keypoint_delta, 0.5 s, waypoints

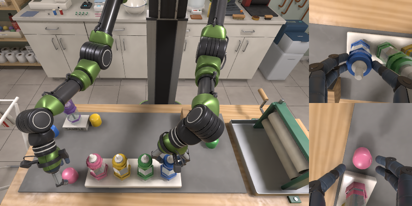R -319 647 232, 0 100 0, -36 0 93, 59, tips 0 -38 145, 12 38 146, -12 38 146. L 64 587 251, 1 100 0, -100 1 -1, 43, tips 0 30 144, 12 -31 146, -12 -30 146. Base. Camera 734, 1 75 66, 100 -2 0

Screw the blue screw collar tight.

R500500500501500495498500504t500500500i500500500 L501500499493499484501500522t500504500i500496500m500496500
